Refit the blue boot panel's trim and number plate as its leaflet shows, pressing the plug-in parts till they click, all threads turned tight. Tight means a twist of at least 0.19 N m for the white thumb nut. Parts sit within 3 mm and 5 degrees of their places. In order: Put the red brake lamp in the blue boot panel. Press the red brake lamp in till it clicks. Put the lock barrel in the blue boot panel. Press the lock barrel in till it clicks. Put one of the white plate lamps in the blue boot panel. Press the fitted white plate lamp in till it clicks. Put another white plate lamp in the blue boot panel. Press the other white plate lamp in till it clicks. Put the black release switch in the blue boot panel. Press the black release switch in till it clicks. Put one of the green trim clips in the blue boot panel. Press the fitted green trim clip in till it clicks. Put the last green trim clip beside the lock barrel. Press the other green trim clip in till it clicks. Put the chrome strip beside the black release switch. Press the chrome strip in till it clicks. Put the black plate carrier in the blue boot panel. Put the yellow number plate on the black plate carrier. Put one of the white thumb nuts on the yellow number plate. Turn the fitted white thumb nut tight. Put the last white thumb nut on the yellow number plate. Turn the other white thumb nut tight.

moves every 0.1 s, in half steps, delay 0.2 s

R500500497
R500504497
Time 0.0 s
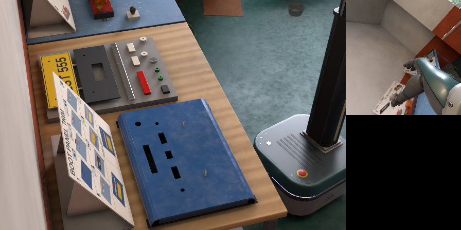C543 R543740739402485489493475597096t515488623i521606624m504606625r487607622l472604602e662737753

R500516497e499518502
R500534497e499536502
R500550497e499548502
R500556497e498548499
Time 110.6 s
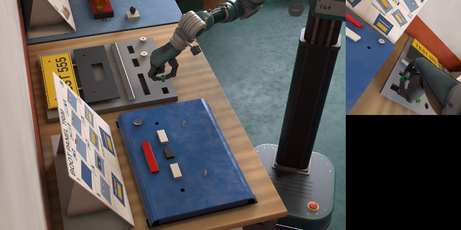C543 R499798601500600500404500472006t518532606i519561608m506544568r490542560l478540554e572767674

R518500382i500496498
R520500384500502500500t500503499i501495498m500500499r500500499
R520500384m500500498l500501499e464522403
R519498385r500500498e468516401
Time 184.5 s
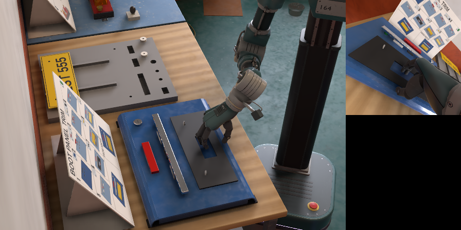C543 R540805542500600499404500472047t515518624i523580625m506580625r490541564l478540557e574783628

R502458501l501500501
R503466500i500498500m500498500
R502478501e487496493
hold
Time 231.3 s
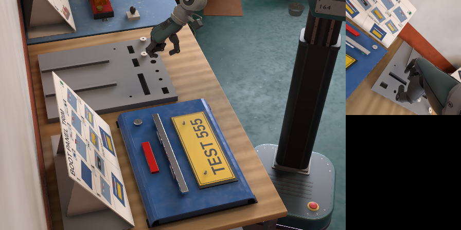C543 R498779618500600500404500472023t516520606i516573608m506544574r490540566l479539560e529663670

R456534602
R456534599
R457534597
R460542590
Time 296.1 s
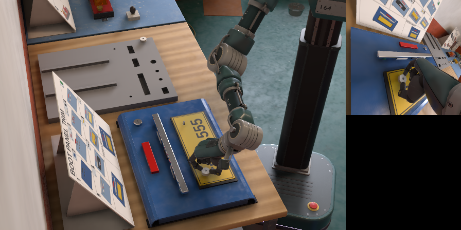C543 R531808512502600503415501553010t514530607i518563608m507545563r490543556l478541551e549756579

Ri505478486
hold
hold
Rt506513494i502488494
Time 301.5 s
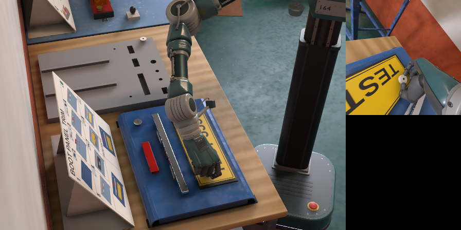C543 R530808511497600499560501420009t513529607i518563608m507544563r490540557l479541552e516732606

hold
R503502502500504500500
hold
hold
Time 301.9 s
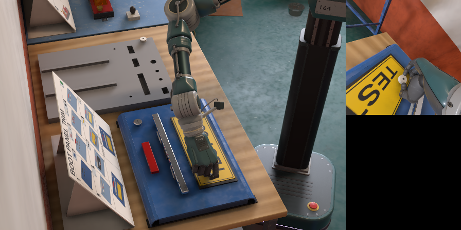C543 R530808511497600499548500412009t511530607i519563608m507545562r490542556l478542551e515731607

R503502502500518500500t512524485i504477485r500501499
R502502504502542501500
R504502505500544500500
Re496492505
R509502504500508500500
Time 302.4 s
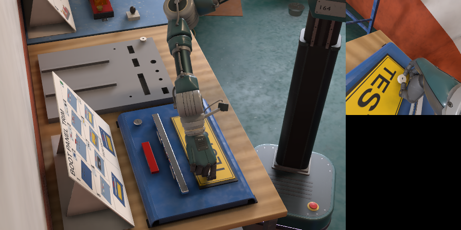C543 R529808510496600500532501405009t512530607i518563608m507545562r490543556l478542550e514730608

hold
R511502505
hold
Rt509518491i504483491
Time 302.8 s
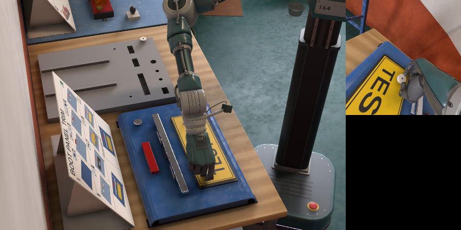C543 R529808511496600499527500404008t513531607i518563608m507545562r490543556l478542550e514729609

Rt503505498i501494498
R511502505500498500500t500499500i500501500
Rt500498500
R509502504500490500500t500497500i500502500
R508502503500470500500t501497500i500502499
R504500501500450500500t501494500i499506499m500499502r500499502l500499501
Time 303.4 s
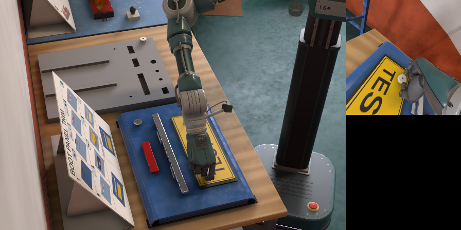C543 R529808511496600499527500404010t512530607i517565608m507545562r490543556l478542550e514729609

R503498500500440500500t502495500m500499506r500498504l500499503
R503498500500428500500t503497500r500498507l501498506
R504498501498414499500i500501500m500500506e533538447
R506496499498412499500t502500499i500499500m500500506l500500502
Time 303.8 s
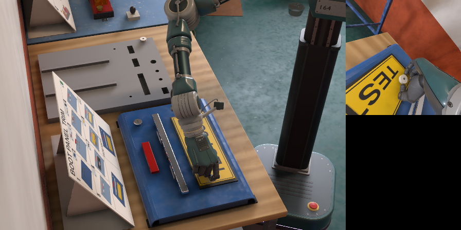C543 R530809511496600499553501415018t513524607i517570607m507544565r490542557l478541552e515730606

R506498502498442499500i500499500r500500502l500500502
Rt501500500m500500503r500500502l501499502
Rr500500502l501499503
Rr500500502
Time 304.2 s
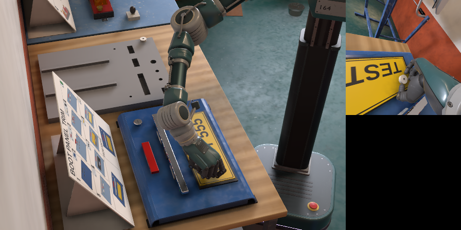C543 R530808510499600497589500455019t516523606i517570607m507544573r490541563l478539557e521736596

hold
hold
Rt501504500i501497500
R502498501500498500500t501505500i501495500
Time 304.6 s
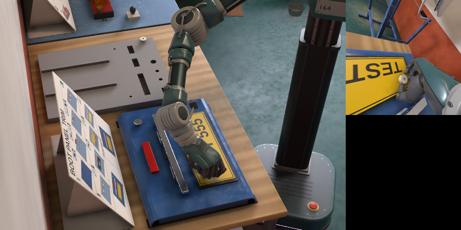C543 R530808511498600497589500455019t516523607i517570607m507544574r490540566l479539559e521736596

hold
Rt500503500i500495501
Ri500495501
Rt500498499i500499499
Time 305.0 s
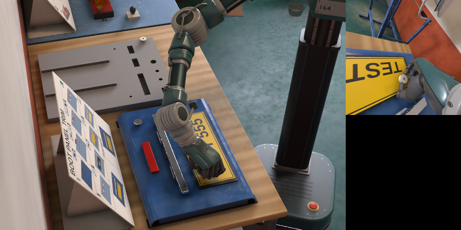C543 R530808511499600497589500455012t517527607i518565608m507544574r490541566l479539559e521736596

Rt501508496i502491495m500500499r500500499l500501499
Rt502518491i504483489m500500497r500500497l501500497
R503498502500508500500t503523489i505479487l501500497
R502500504502530501500t502522489i503479486m500500497r500500497l501500497
R502500504502548501500t502524487i502476485m500500497r500500497l501500497
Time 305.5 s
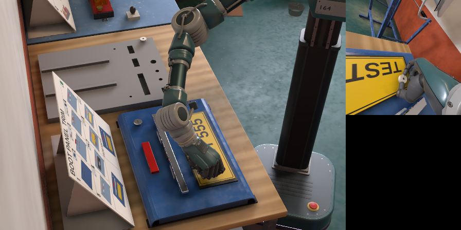C543 R530808510499600497589500454010t518528606i521564608m507544571r490540563l479539557e521736596

R502500501499540502500m500500497
Rt507525487m500500497r500500497l500500498
Rm500500497l500501498
hold
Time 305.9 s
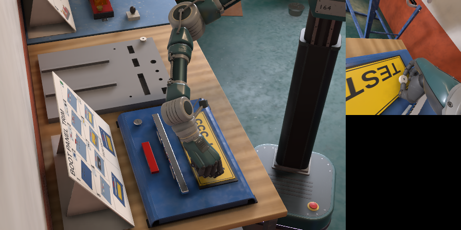C543 R530808511497600498576501435010t513529607i519564608m507544568r490540561l480539554e518735601

Rt508525486m500500497r500501498
R500502500500516500500r500501498l500501499
R500502500500540500500
R500502500500544500500t509525486m500501498r500501498l500501499
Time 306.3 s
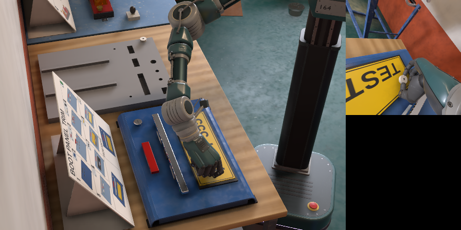C543 R530808511497600498574501433010t513529607i519564608m507544564r490541558l479540552e518735603

hold
R503500502500508500500
Rr499501499l500501500
hold
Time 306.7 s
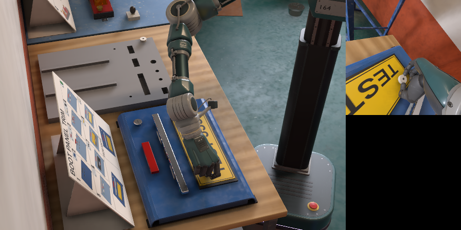C543 R530808511497600498560501420010t513529607i519563608m507545562r490542556l479541551e516734606

R505502504500506500500
R502502504500528500500e492488511
R502502504500544500500
R505502504500534500500t511525485r500501500
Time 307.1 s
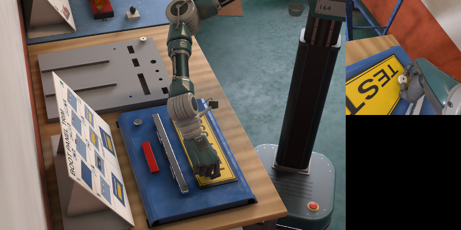C543 R530808511497600499557501418010t512529607i519563608m507545562r490543556l478542551e516733606

R505502504500516500500
hold
hold
R503502502500506500500
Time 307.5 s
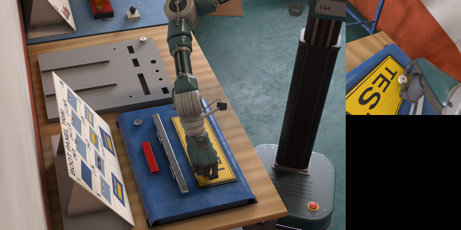C543 R530808511497600499541500409009t511530607i519563608m507545562r490543556l478542551e515731608

R502502504500526500500
R502502504502546501500t513525485
R504502505500538500500
R506502505500518500500
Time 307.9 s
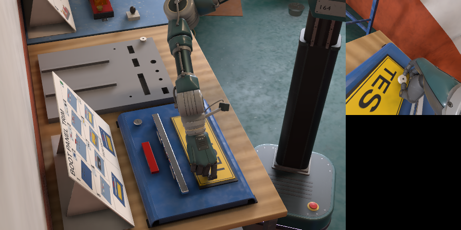C543 R529808511496600500527501404009t512530607i519563608m507545562r490543556l478542551e514730609

hold
hold
Rt510519489i503483490
Rt504507497i501493497
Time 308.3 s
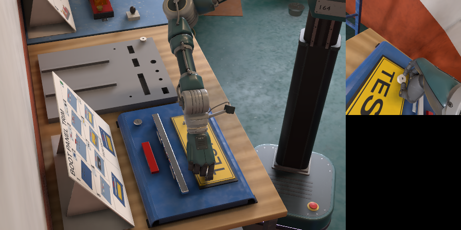C543 R529808511496600499520500402009t512530607i518563608m507545562r490543556l478542551e514730610

Rt500499500i501500500
Rt500498500i501501500
Rt500497500i500502500
Rt500497500i500502500
